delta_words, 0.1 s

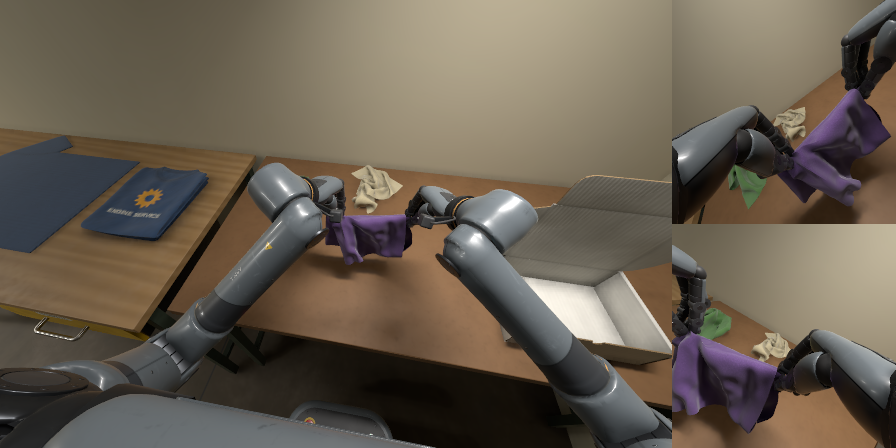R 175 415 376, -24 95 22, 6 -21 98, 0, tips 16 41 125, 24 55 126, 6 52 127, -13 47 121. L 3 414 396, 21 97 13, -35 20 -92, 0, tips 16 -38 124, 24 -52 125, 6 -53 125, -13 -48 121. Base. Head 9 49. Camera 625, 0 75 66, 100 0 0

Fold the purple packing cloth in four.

R right 0 tipaway 0t503521492i499488495m500491496r499501500 L right 0 open 1t505468485i498520490m500509495r500500500 B500500500
